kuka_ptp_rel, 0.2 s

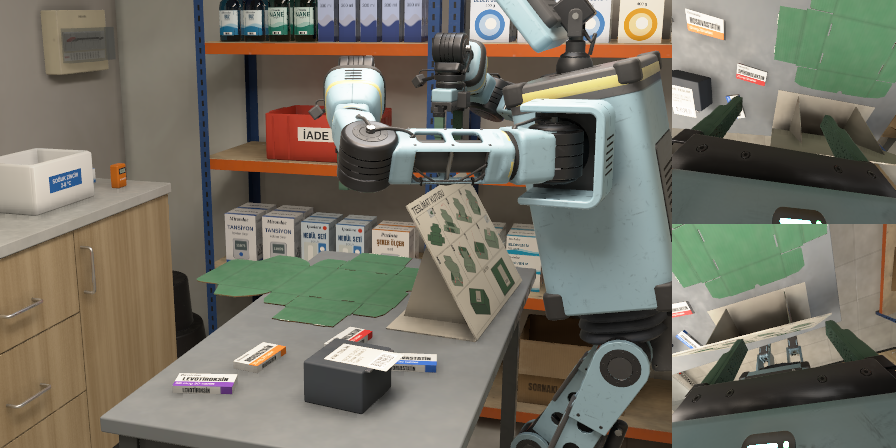R joints 105 30 -61 118 -74 115 -88, 347 -122 347, 0 0 -100, 0 -100 0, 110. L joints 103 42 -67 109 97 -111 68, 427 204 310, 0 0 -100, 0 -100 0, 110. Torso joints 493. Base. Camera -296 1764 641, 43 -87 -24, -90 -44 -1

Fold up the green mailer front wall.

R: PTP_REL {A1 0.04, A2 -0.05, A3 0.01, A4 0.08, A5 0.06, A6 -0.01, A7 0.14}
L: PTP_REL {A1 0.00, A2 0.09, A3 0.04, A4 0.14, A5 0.05, A6 0.01, A7 0.06}
SET_base({forward 31.8, left -4.9, turn_left 0.30})
